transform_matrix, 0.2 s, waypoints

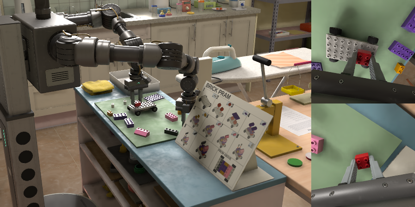R 576 -338 30, 0 0 -100, 61 -79 0, 30. L 463 -45 67, 0 0 -100, -100 -2 0, 30. Base. Camera -426 -1751 842, 47 80 -38, 86 -51 0
right matrix: 0.789 0.615 -0.001 0.576 0.615 -0.789 -0.003 -0.338 -0.003 0.002 -1.000 0.030; gripper: 0.030
left matrix: 0.017 -1.000 -0.002 0.463 -1.000 -0.017 -0.002 -0.045 0.002 0.002 -1.000 0.067; gripper: 0.030
base: 0.000 0.000 0.000

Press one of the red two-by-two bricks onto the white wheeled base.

right matrix: 0.789 0.614 -0.001 0.576 0.614 -0.789 -0.003 -0.337 -0.003 0.002 -1.000 0.031; gripper: 0.018
left matrix: 0.017 -1.000 -0.001 0.463 -1.000 -0.017 -0.002 -0.045 0.002 0.001 -1.000 0.066; gripper: 0.018
